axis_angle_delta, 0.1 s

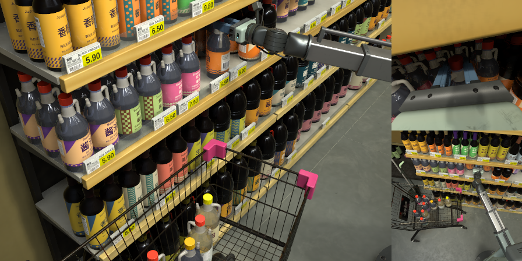R 387 923 1134, 71 70 0, 70 -71 0, 32. Camera -976 1123 1708, 80 -7 -60, -8 -100 0

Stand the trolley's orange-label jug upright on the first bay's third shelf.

position: 0.0 0.0 -0.1; rotation: -0.99 0.13 -0.02 0.4; gripper: 5.6
